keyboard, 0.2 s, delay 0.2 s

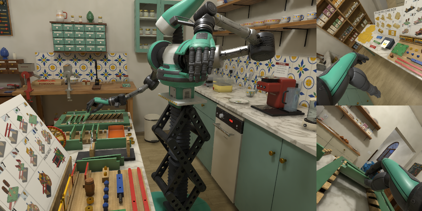R -440 417 1415, -69 72 -6, -71 -69 -15, 2, tips 15 37 125, 24 54 126, 6 55 125, -10 43 56, -22 42 51. L 116 87 710, -1 100 0, 21 1 98, 96, tips 15 12 123, 21 -106 124, 4 -106 125, -13 -107 122, -28 -104 102. Base. Camera 1366, 0 25 97, 100 -2 0

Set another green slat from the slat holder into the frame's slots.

R> a2 f3 s3 i1 e1 x2
